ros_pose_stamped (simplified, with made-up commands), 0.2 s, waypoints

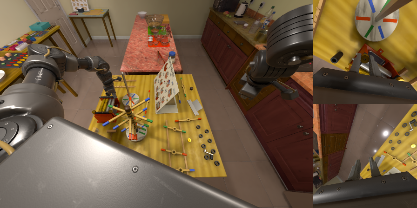R 547 -222 420, 41 -29 -86, -81 32 -49, 26. L 504 548 113, 0 0 -100, -69 -73 0, 23. Base. Head 22 54. Camera 119 28 758, 55 22 -81, 37 -93 0
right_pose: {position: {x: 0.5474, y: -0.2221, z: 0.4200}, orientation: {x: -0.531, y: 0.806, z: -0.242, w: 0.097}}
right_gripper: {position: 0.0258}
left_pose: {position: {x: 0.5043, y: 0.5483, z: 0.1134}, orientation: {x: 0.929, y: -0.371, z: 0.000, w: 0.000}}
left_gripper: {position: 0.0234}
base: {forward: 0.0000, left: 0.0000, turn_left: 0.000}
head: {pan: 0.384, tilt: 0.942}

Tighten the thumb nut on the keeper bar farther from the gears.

right_pose: {position: {x: 0.5471, y: -0.2222, z: 0.4201}, orientation: {x: -0.530, y: 0.806, z: -0.241, w: 0.101}}
left_pose: {position: {x: 0.5036, y: 0.5481, z: 0.1133}, orientation: {x: 0.996, y: -0.084, z: 0.000, w: 0.000}}
left_gripper: {position: 0.0334}
head: {pan: 0.383, tilt: 0.942}
